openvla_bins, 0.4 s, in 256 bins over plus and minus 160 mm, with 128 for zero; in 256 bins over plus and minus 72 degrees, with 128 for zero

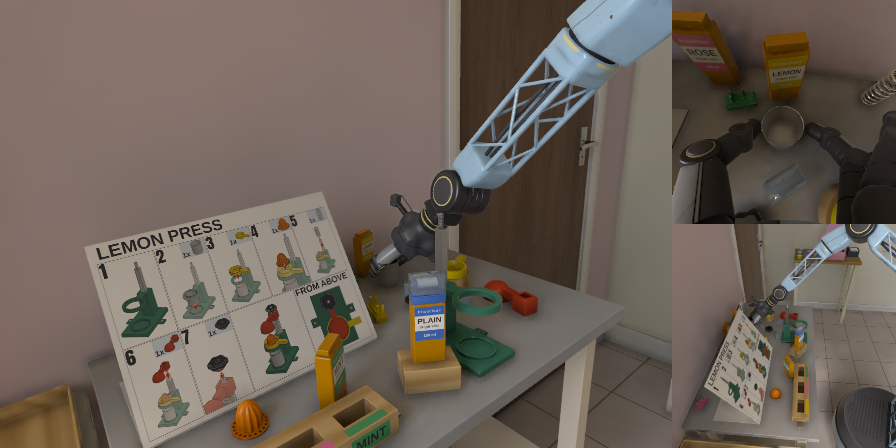R 125 94 1019, -38 55 74, 78 -25 58, 58, tips 0 -42 176, 30 124 157, 0 39 178, -30 124 157. Base. Camera 456, -8 -95 -30

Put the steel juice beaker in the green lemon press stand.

127 129 128 127 128 127 55 128 134 127 128 125 130 128 119 126 128 125 130 128 128 128
